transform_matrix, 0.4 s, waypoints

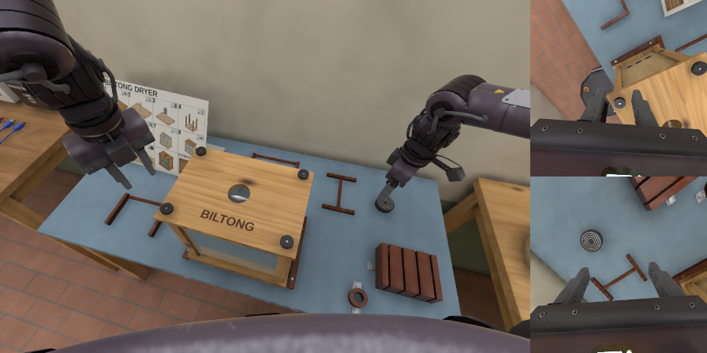R 468 -379 188, -1 1 -100, -65 76 1, 85. L 415 219 370, 0 0 -100, 61 -79 0, 38. Base. Head -4 54. Camera 128 -6 740, 58 -4 -81, -7 -100 0
right matrix: -0.761 -0.649 -0.009 0.468 -0.649 0.761 0.007 -0.379 0.002 0.011 -1.000 0.188; gripper: 0.085
left matrix: 0.789 0.615 0.000 0.415 0.615 -0.789 0.001 0.219 0.001 -0.001 -1.000 0.370; gripper: 0.038
base: 0.000 0.000 0.000
head: -0.068 0.942

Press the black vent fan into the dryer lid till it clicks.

right matrix: -0.755 -0.656 0.000 0.506 -0.656 0.755 0.007 -0.442 -0.004 0.006 -1.000 0.057
left matrix: 0.789 0.615 -0.001 0.415 0.615 -0.789 0.000 0.219 0.000 0.000 -1.000 0.370
